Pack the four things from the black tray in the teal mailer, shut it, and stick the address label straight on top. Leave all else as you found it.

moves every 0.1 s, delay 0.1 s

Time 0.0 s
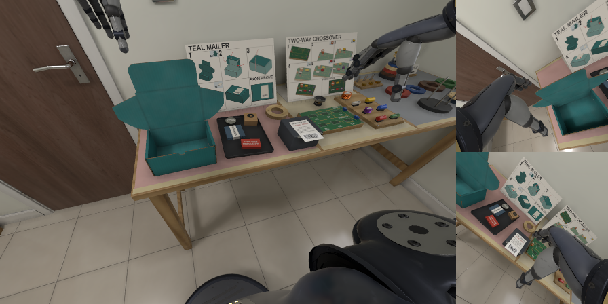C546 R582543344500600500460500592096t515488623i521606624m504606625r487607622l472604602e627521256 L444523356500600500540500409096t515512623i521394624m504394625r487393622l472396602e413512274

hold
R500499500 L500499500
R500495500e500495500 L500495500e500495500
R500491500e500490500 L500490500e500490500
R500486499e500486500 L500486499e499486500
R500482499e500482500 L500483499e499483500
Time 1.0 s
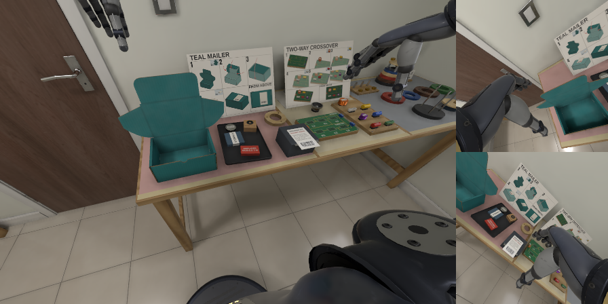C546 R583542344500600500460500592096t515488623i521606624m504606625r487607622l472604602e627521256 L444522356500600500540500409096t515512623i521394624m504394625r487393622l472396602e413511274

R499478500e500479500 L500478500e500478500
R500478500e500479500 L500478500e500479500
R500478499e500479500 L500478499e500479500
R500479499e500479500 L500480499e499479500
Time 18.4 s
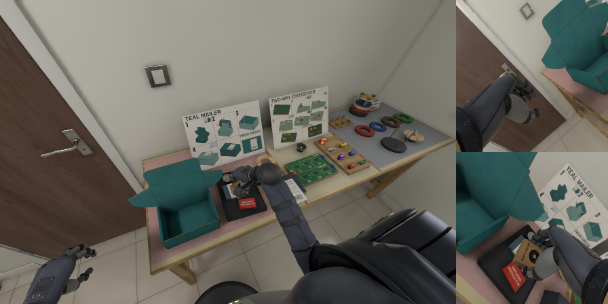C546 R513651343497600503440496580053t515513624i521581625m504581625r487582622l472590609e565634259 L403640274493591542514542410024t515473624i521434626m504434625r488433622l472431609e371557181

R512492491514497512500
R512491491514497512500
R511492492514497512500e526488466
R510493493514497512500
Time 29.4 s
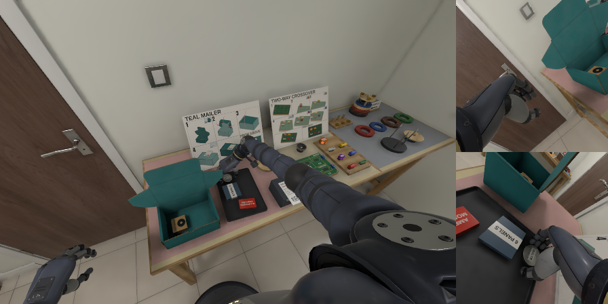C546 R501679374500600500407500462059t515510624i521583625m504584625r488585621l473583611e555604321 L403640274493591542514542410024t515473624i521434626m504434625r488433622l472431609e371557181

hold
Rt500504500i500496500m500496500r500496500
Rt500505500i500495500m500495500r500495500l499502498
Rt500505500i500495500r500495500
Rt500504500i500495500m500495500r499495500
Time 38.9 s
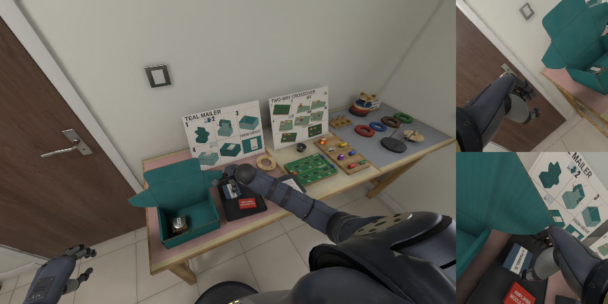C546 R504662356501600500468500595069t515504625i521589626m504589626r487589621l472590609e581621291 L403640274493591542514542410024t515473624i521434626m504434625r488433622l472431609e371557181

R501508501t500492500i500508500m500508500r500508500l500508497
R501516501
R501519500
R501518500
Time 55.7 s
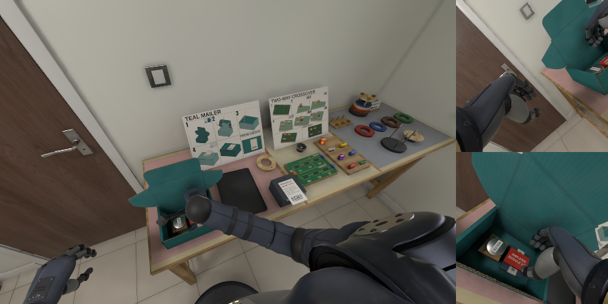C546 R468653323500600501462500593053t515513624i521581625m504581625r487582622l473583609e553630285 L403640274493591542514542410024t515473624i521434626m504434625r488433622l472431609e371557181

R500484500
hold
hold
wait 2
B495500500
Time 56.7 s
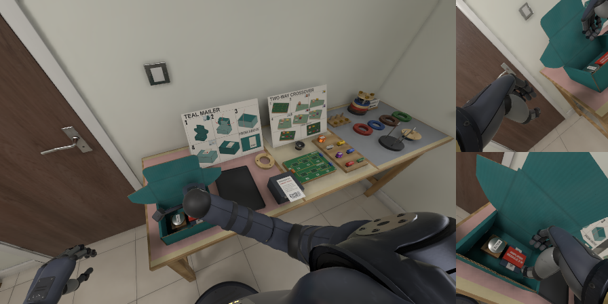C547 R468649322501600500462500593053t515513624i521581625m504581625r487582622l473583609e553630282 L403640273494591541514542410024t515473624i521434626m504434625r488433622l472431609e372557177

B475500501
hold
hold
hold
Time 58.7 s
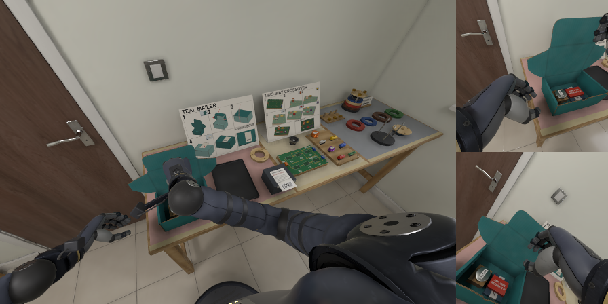C546 R456612334485591538458459581025t515527624i521566625m504568625r488567622l472569609e539622300 L419643305558576529545499411024t515473624i521434626m504434625r488433622l472431609e367570210

R487466536501500500500t500509498i500496499m500498500 L517515532497497489500
R487478536t500501500i500499500m501500500e487479523 L516516528499499495500
R488489534t500497501i500502501m500499501e498478526 L515515523
R493496522i500503501e502485518 L509510514
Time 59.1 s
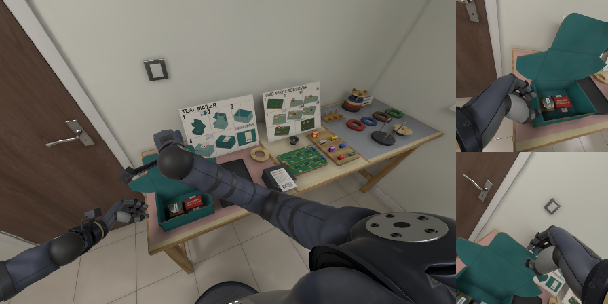C546 R450600349485591539458458580018t515532623i521564625m504567625r488567621l472569609e533613310 L427649318569566528546488412024t515473624i521434626m504434625r488433622l472431609e370578223

R498500508e503495507 L503504505
hold
hold
hold
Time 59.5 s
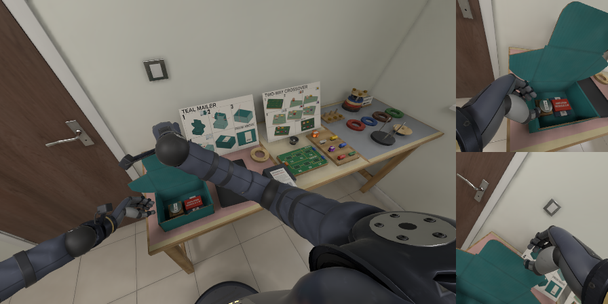C546 R448599353484591539458458580023t515528625i521566625m504566626r488567621l472569609e534611312 L428651320569567528547488412024t515473624i521434626m504434625r488433622l472431609e370579224

hold
L501500500
hold
R500500500 L500500499
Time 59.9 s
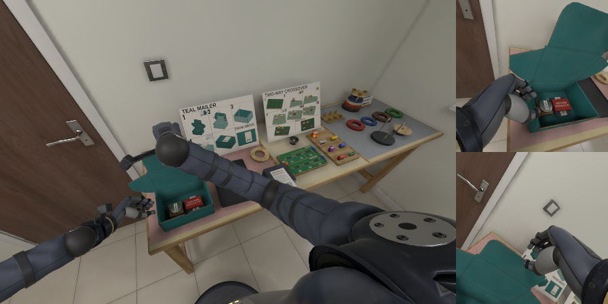C546 R448600352484591539458458580023t515528625i521566625m504566626r488567621l472569609e534611312 L428651320569567528547489412024t515473624i521434626m504434625r488433622l472431609e370579224

hold
hold
hold
R501507500t500506500i500495500m500494500r500495500l500495500 L502508500
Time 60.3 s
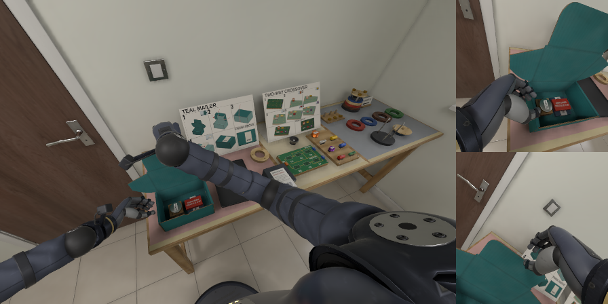C546 R448600353484591539458458580023t515528625i521566625m504566626r488567621l472569609e534611312 L428651320569567528547489412024t515473624i521434626m504434625r488433622l472431609e371579224

R500514499 L504515501
R500518499t500506500i500495500m500494500r500495500l500495500 L505517501
R500517500t500505500i500495500m500494500r500495500l500494500 L504514501e504509503
R501516500t500505500i500495500m500494500r500495500l500494500 L503510500e503506503
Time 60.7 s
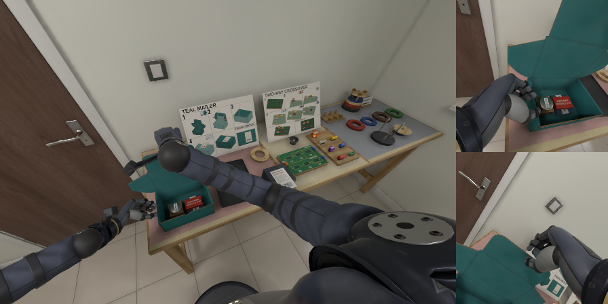C546 R448606352484591539458458580011t515534625i521561626m504559626r487561622l472563609e536614310 L430657320569567528547489412024t515473624i521434626m504434625r488433622l472431609e373584225

R500515500t500505500i500494500m500494500r500495500l500494500 L502506500
R500510500t500505500i500494500m500493499r500495500l500494500 L501504500
Rt500505500i500494500m500495499r500495500l500495500 L501503500
Rt500503499i500498499m500498499r500492500l501499500 Lt499500500
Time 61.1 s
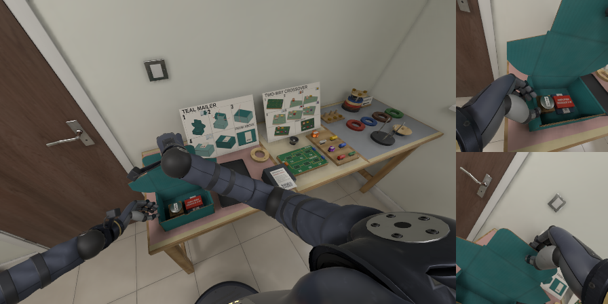C546 R448610353484591539458458580001t515538625i521555626m504553626r487555622l472556610e537616309 L430659321569567528547489412024t516473624i521434626m504434625r488433622l472431609e373585226

Rt500509497i500496498m501498499l501498499
Rt501515494i499494497m501497498r500496499
R501502500501500501500t501517493i499494497 Lt498500500i500499500
R503503495509500504500t501516494m500496498r501496498
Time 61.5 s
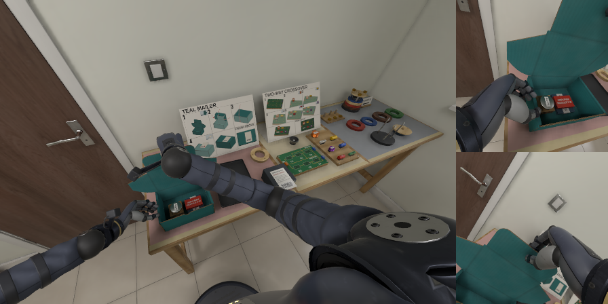C546 R448610352484590540458457580000t515539625i521554625m504553626r487552622l472556609e538616308 L430658321569567528547489412024t516473624i521434626m504434625r488433622l472431609e373585226

R505504489517501507500t501515494 Lm500499500
R507506486520501509500
R507507486521501509500e526513484 Lt497500500
R506510487521500509500
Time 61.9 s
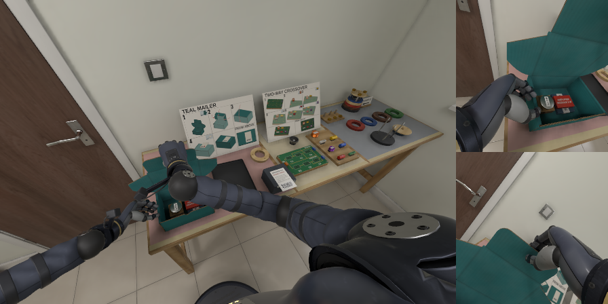C546 R450611348475574562464433565000t515539624i520554625m504553626r487552623l472557610e547621303 L430659321569567528547489412024t516472624i521433625m504433625r488433622l472431609e373585226

R506513488521500509500
R506515488521501509500
R505518489521501509500e514507486
R504521491520501509500e511504491
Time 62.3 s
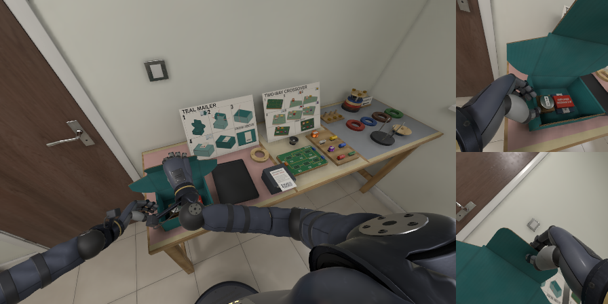C546 R452614343467548581474413541000t515540624i520555625m504553626r487553623l472557610e555625296 L430659321569567528547489412024t516472624i521433626m504433625r488433622l472431609e373585226

R504524493520500509500t501513496i500493498r501494497 Lt496502499i499500499
R503527495519500508500
R502530497517500507500 Lt496502500
R500530500514500506500 Lt498501500i500499500
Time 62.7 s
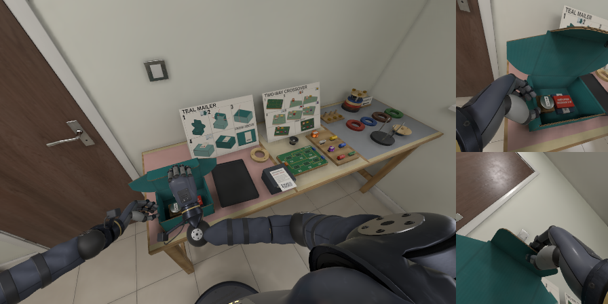C546 R453623340463519591484402515000t515541624i521554625m504553626r487552622l473554609e556626294 L430659321569567528547489412024t516473624i521434625m504434625r488433622l472431609e373586226

R499528503512500505500 Lt499495499i500502500m500501500
R498526507509500504500 Lt500489498i500504500m500502500
R497524509506500503500r501497499 Lt501487497i500506499m500503499
R497516508 Lt500489497m500503499
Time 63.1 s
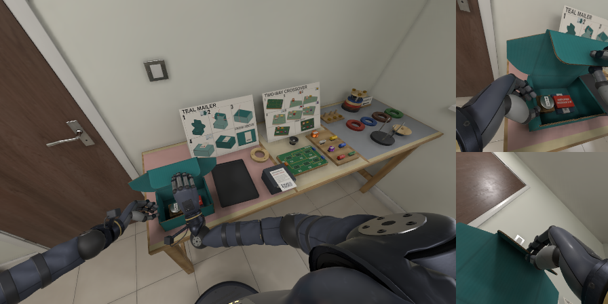C546 R453632341462503593491400499001t516539625i521555626m504555626r487551622l473554609e548627293 L430659321569567528547489412015t517465622i521436625m504435625r488433622l472431609e373586226

Lt499496499
Lt499502501i500500501m500500501
R500506501 Lt498506502i500498501
R500504501497500499500t500510496i500494498m500495498r501497498 Lt498508502i500497501m500499501
R501497498493500497500t500504499i500498499m500498499r500499499 Lt498508502
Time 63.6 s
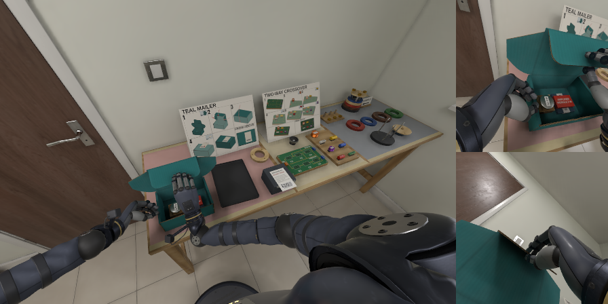C546 R452633342462501593491400498002t516539625i521556626m504556626r487552622l473554609e547627293 L430659321569567528547489412010t517463622i521439624m504436625r488433622l472431609e373586226

R502488495488500495500t500499500i500501500m500501500r500501500l500501500 Li500497501
R503483494486500495500t500498500i500502500m500503500r500502500l500503500 Lt498505502m500498501
R502481495487500495500t500496500i500503500m500504500r500504500l500504500 Lt498505501
R501481498488500495500t500495500i500504500m500505500r500504500l500505500 Li500497501
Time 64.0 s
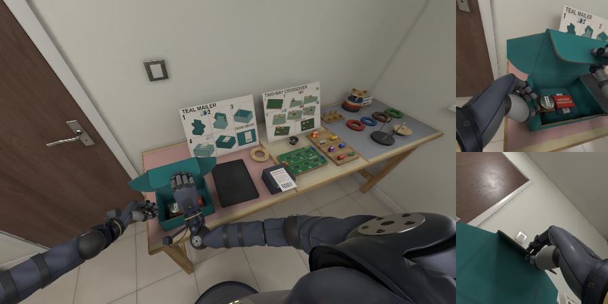C546 R453628340463518591485402513005t516538625i521558626m504557626r487554622l473556609e555627292 L430659321569567528547489412015t517467623i521438625m504436625r488433622l472431609e373585226

R500482499488500495500t500490500i500511500m500510500r500513500l500509500 Lm500498500
R502482494489499496500i500511499m500508499r501509499l500508500
R506483488491499498500i500506499m500505499r500508499l500508500e509501497 L500500500i500497500
R514485484493500500500i500500499e514501496 L499494499t498502501
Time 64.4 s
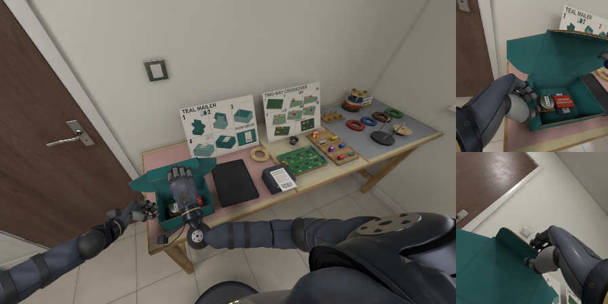C546 R454621337464535586479407529024t515529625i521569625m504567626r488565622l473565609e559628290 L430659321569567528547489412018t517469623i521438625m504434625r488433622l472431609e373585225

R522488485492499503500i500497500 L496485499
R534494501485498509500 L489477500502497499500t500502500i500498500
R542498519479497514500m500499500 L483474500504495499500
R545501529476496515500e551479509 L478474500505492498500t500501500
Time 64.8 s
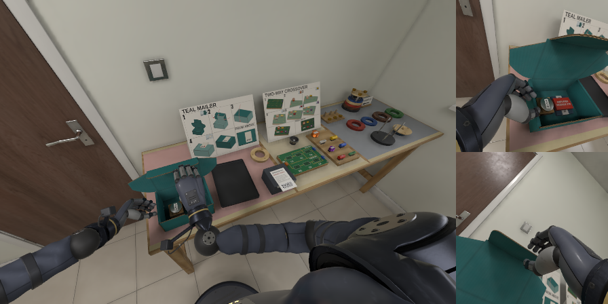C546 R465618335459547578485412546024t516527625i521566625m504567625r487567621l473568609e573626289 L427652320569566531549490414023t515472624i521434625m504434625r488433622l472431609e371581221

R545502531475495515500l500501500e553472512 L473474503507490497500
R545503532474496516500e553466512 L471475503508489496500
R543504531473496516500 L471475503508489496500
R536507532473496516500 L471474503508489496500
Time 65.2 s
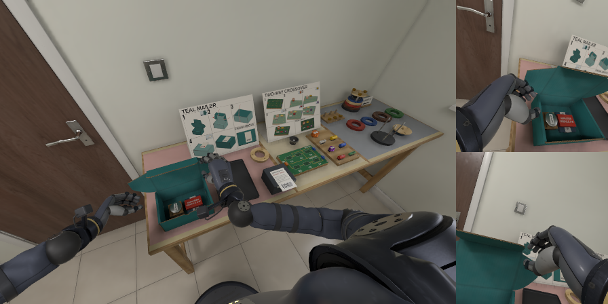C546 R482619345444560557498430571024t516527625i521566625m504566625r487567621l473569609e590616293 L417642321566560545559495420024t515472624i521433625m504434625r488433622l472431609e370581213

R527511534473496516500 L472476505507489496500
R517515535472496516500 L478482512506492497500
R508517536472495516500 L484488519504495498500
R502520536472495516500e500480522 L490495524
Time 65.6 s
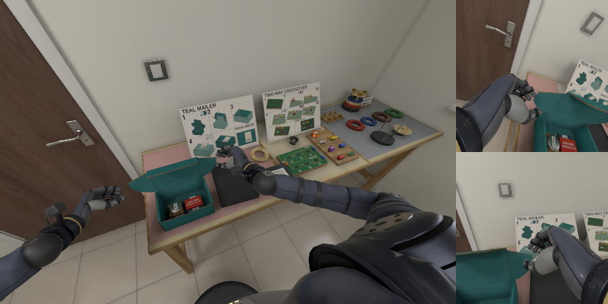C546 R493625361424561523505470595024t515527625i521566625m504566625r487567621l473569609e604600299 L404631326561551561571500429024t515472624i521433625m504434625r488433622l472431609e371583208

R500519534474496515500e495480525 L493498524
R500512522484498509500e495487517 L498500515
Re498495507
R500501498499500500500
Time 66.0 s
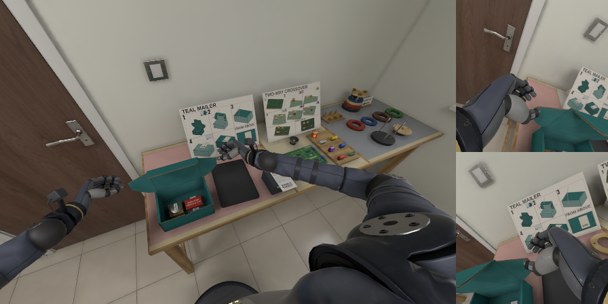C546 R493630371413550502503500600024t515527625i521566625m504566625r487567621l473569609e602594305 L402630333561550562571500430024t515472624i521433625m504434625r488433622l472431609e371583212

L499499498
hold
hold
hold
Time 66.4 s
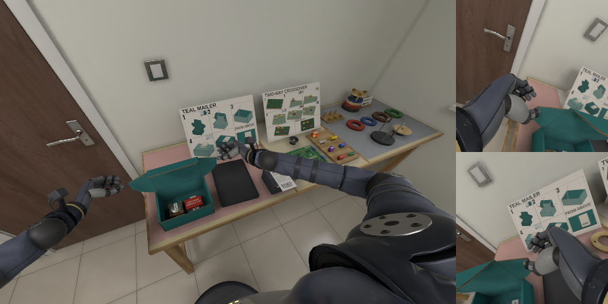C546 R493630371413550503503500600024t515527625i521566625m504566625r487567621l473569609e602594306 L402630334560550562572500430024t515472624i521433625m504434625r488433622l472431609e371583213

hold
hold
L500500500
hold
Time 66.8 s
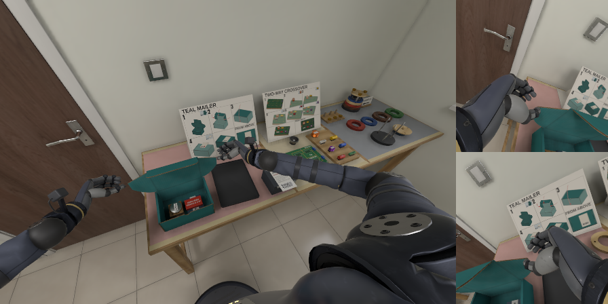C546 R493630371413550503503500600024t515527625i521566625m504566625r487567621l473569609e602594306 L402630334560550562572500430024t515472624i521433625m504434625r488433622l472431609e371583213

hold
hold
R494504499t500506500i500496500m500495500r500495500l500496500 L507504503500499500500t500495500i500503500m500504500r500505500l500505500
R487508498 L513508507
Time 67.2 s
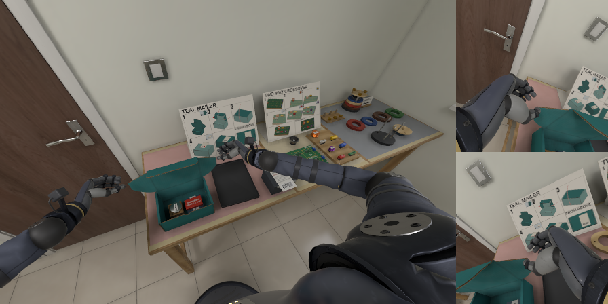C546 R492630371413550503503500600024t516527625i521566625m504566625r487567621l473569609e601595306 L402630334560550562572500430024t515472624i521433625m504434625r488433622l472431609e371584214

R484511497i500496500m500495500l500495500 L516511508i500503500m500504500r500505500l500505500e506512511
R485510495t499505500i500496500m500495500r500495500l500496500 L515511507t500496500i500503500m500504500r500505500l500505500e506511510
R485510494t499505500i500496500m500495500r500495500l500496500 L516511507t500496500i500503500m500504500r500505500l500505500e507513509
R486509494t500505500i500496500m500495500r500495500l500496500 L515510505t500496500i500503500m500504500r500505500l500505500e507513508
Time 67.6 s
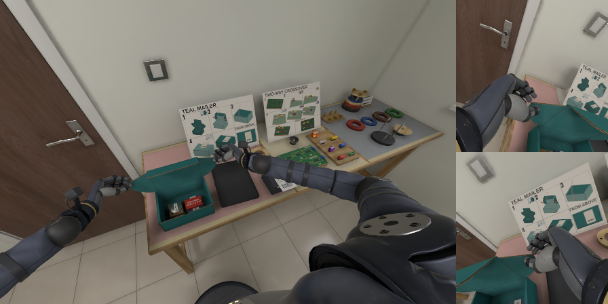C546 R486635369413550502503500600011t515534625i521561625m504559625r487560621l473563609e596601305 L408635337560550562572500431013t515467624i521437625m504439625r488440622l472438609e374590218

R491506496t500503500i500496500m500495500r501500500l500496500 L509506503t500496500i500504500m500505500r500501500l500505500e504507505
Rt500500499i500496500m500495500l500496500 L503502501t500496500m500505500l500505500
Ri500496500m500499499l500496500 Lt500501500i500504500m500505500l500505500
Ri500495500m501500499l500496500 Li500504500m500505500
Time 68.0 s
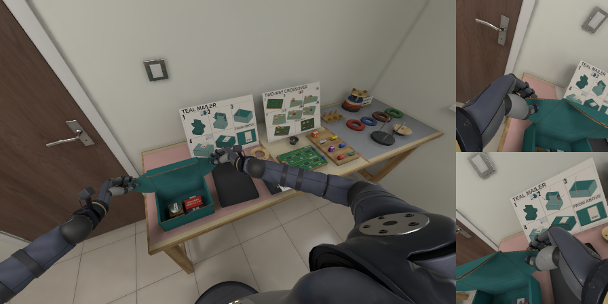C546 R483637368413550503503500600004t515536625i521556625m503555626r488560622l473558609e594603305 L411637338560550563572500431005t515463625i521442625m504444625r487441622l472445609e375591219

Ri500495500r499500500l500496500 Lm501500500
Rt501503500i500499500m500498500l500495500 Li500504501
Rt501508498i500498498m500496499r500499500 Li500504500m500498499
R500500498t502513496i499496497m500495498r500498499 L501500499500499500500t500499500m500501500
